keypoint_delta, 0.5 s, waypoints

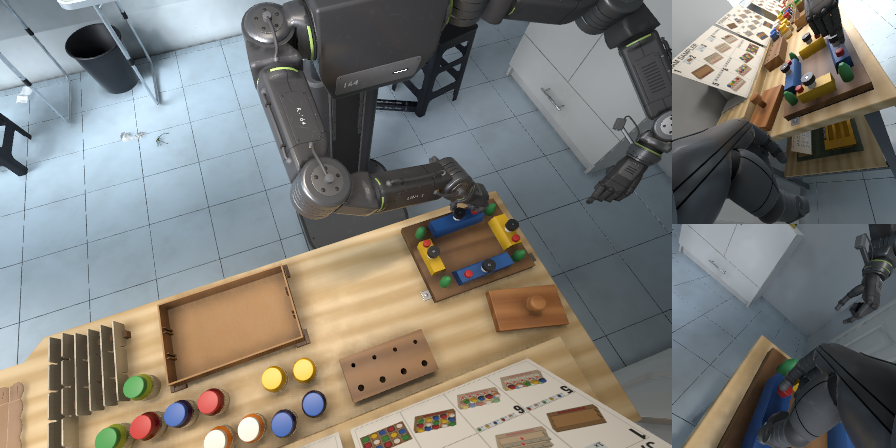R 324 805 447, 0 100 -1, 97 0 23, 27, tips 11 9 105, 13 61 105, 5 37 62, -8 33 55, -18 33 49. L 639 769 458, 0 100 0, 65 0 76, 26, tips 13 -12 105, 13 -65 105, 5 -37 62, -8 -33 55, -18 -33 50. Base. Camera 845, -1 90 44, 100 1 0

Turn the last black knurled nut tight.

R479500474508500503490500498t501509500i500500500m500500499r500500500l500500500 L501501500499499499499499499t500501500m500500500r500500500l500500500 B500500500
